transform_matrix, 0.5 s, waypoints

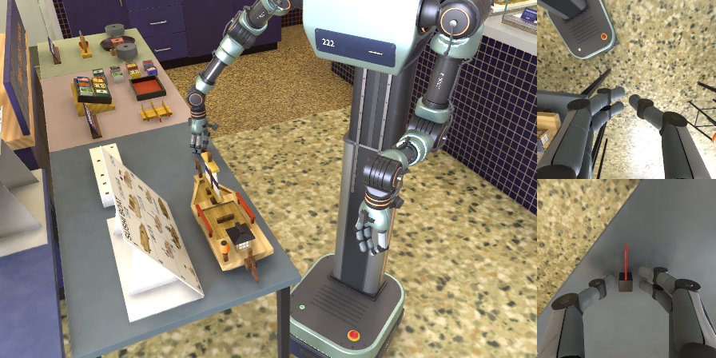R 87 -648 24, 3 1 -100, 96 26 3, 33, tips 0 -25 145, 12 24 146, -12 25 146. L 381 215 194, 0 0 -100, 45 89 0, 5, tips 0 12 146, 12 -10 146, -12 -11 146. Base. Camera 1190 508 1024, -64 -48 -59, -59 81 -2
right matrix: -0.265 0.964 0.032 0.087 0.964 0.265 0.006 -0.648 -0.003 0.032 -0.999 0.024; gripper: 0.033; thumb: 0.000 -0.025 0.145; index: 0.012 0.024 0.146; middle: -0.012 0.025 0.146
left matrix: -0.894 0.447 0.002 0.381 0.447 0.894 -0.005 0.215 -0.004 -0.003 -1.000 0.194; gripper: 0.005; thumb: 0.000 0.012 0.146; index: 0.012 -0.010 0.146; middle: -0.012 -0.011 0.146
base: 0.000 0.000 0.000

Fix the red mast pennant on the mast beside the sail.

right matrix: -0.264 0.964 0.032 0.088 0.964 0.264 0.004 -0.648 -0.005 0.032 -0.999 0.022; gripper: 0.019; thumb: 0.000 -0.018 0.145; index: 0.012 0.017 0.146; middle: -0.012 0.018 0.146
left matrix: -0.894 0.447 0.002 0.381 0.447 0.894 -0.005 0.215 -0.004 -0.004 -1.000 0.194; middle: -0.012 -0.010 0.146
